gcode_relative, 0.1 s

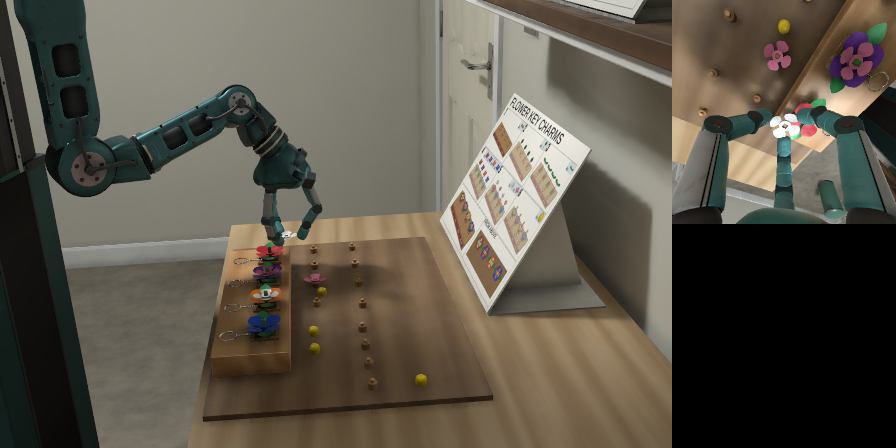R 329 195 89, 0 0 -100, -96 -26 0, 35, tips 0 -25 152, 23 13 152, -22 13 153. Base. Camera 707 -1031 592, -21 91 -36, 98 21 -5

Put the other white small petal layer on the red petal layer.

G91 G1 X-7.5 Y-5.4 Z-1.8 A0.0 B0.0 C0.0 S20.5
